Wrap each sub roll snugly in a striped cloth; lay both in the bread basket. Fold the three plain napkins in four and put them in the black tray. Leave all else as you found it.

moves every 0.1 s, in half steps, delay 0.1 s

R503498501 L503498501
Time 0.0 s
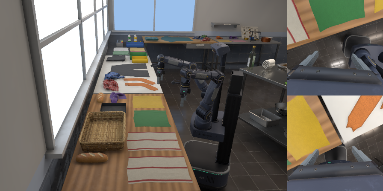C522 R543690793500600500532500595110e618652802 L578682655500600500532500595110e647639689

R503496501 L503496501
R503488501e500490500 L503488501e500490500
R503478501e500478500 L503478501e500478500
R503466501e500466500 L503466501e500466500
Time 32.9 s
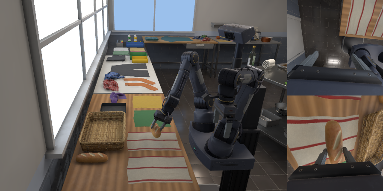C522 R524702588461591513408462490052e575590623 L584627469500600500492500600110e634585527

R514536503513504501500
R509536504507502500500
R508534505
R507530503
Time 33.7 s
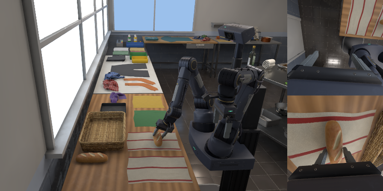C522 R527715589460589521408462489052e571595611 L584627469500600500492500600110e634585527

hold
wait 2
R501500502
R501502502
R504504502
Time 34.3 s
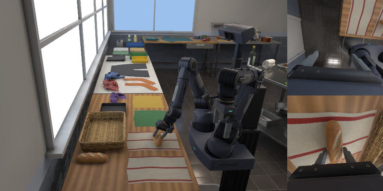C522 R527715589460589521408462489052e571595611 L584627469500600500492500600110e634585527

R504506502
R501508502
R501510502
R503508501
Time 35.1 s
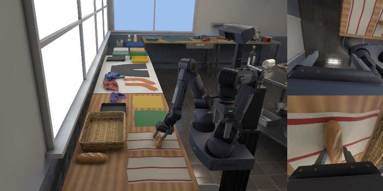C522 R527717589460589521409461489052e570596608 L585627469500600500492500600110e634585527

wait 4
R501498502500500500506
hold
hold
hold
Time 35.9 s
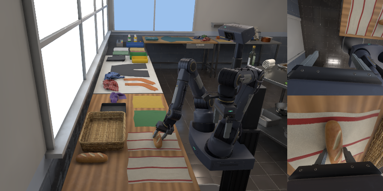C522 R527717589460589521408462489052e570596609 L584627469500600500492500600110e634585527

hold
hold
R501498502500500500510
R504498502
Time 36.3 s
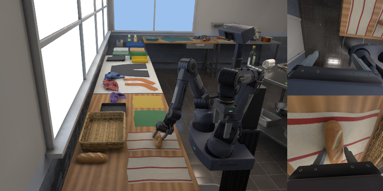C522 R527717589460589521408462489065e570596609 L584627469500600500492500600110e634585527

R504496502500502500506
hold
R503494501
hold
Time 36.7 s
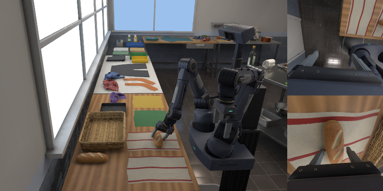C522 R528717589460589522408462489074e570596609 L584627469500600500492500600110e634585527

R501496502
hold
hold
L499498503
R504494500 L489500509
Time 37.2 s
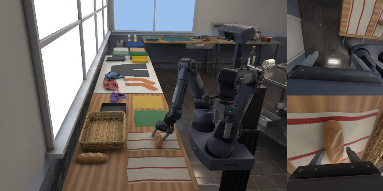C522 R528716589460589522408462490074e570596610 L584627469500600500492500600110e634585527

R506490498 L475504516499500503500
R510482496 L458508527500500504500
R511478495 L442510535502500506500
R513474494 L424514541500502507500
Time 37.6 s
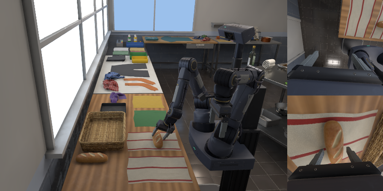C522 R529713588460589522408462489074e572594612 L577628473498600500492500600110e634585525

R514472496 L417518545500502507496
R514472496 L414520548501500509500
R512476497 L415520545501500509495
R511478498498498497500 L415522545501502509500
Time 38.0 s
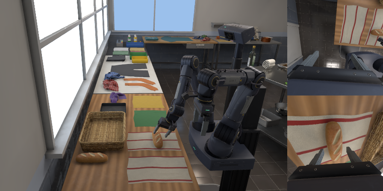C522 R531708587460589522408462490074e575592615 L559633482493600500493499600105e630585518

R507480500497498495500 L416524544501502509500
R507480503496500493500 L416526546499500510500
R507480500493500493500 L416528544499500510500
R507480500493500493500 L420528542501502509497
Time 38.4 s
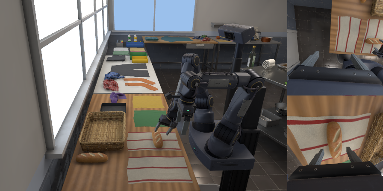C522 R533704586464591519407465490074e577590621 L541638491487599500494499600105e623587507

R507482503495500492500 L417530541501502509500
R505484504495500492500 L419530540501500509500
R505484504495500492497 L420532542501500509500
R507486503495500492500 L421532540501502509500e432530456
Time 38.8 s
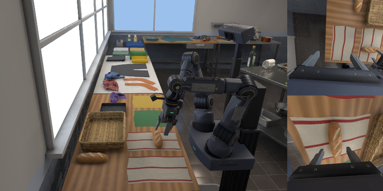C522 R534700587469594515405470491074e577589627 L523645499482598501494498600102e610591495

R508486505493500493500 L419534540501502509497e427532459
R506490506493500493500 L419534537499500510500e427532471
R506492506495500492500 L420536539499500510500
R508494505495500492500 L422536538501500509500
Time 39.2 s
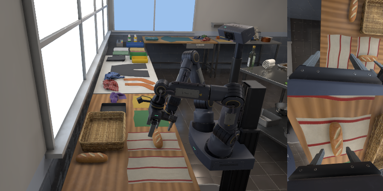C522 R535698587475596511403476492071e578589632 L505653507476597501495497600099e594598489

R509496506495500492497 L424536537501502509497
R511500510496500493500 L424536534501502509500
R510500512497500492497 L423538535501500509500
R511500514497500492500 L424538534499500510500
